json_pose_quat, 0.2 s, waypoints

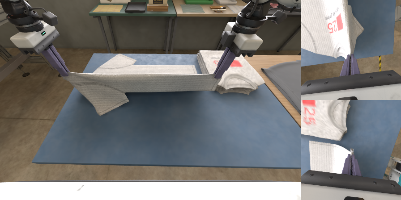R 513 -275 173, 0 0 -100, -100 2 0, 4. L 525 353 173, 0 0 -100, -100 2 0, 4. Base. Head 0 53. Camera 144 0 484, 60 0 -80, 0 -100 0
{"right": {"position": [0.513, -0.275, 0.173], "rotation": [0.001, 0.699, -0.715, -0.001], "gripper": 0.004}, "left": {"position": [0.525, 0.353, 0.173], "rotation": [0.002, 0.699, -0.715, 0.000], "gripper": 0.004}, "base": [0.000, 0.000, 0.000], "head": [-0.001, 0.921]}

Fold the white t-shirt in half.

{"right": {"position": [0.530, -0.275, 0.198], "rotation": [0.002, 0.699, -0.715, 0.001], "gripper": 0.000}, "left": {"position": [0.542, 0.354, 0.198], "rotation": [0.001, 0.699, -0.715, 0.000], "gripper": 0.001}}
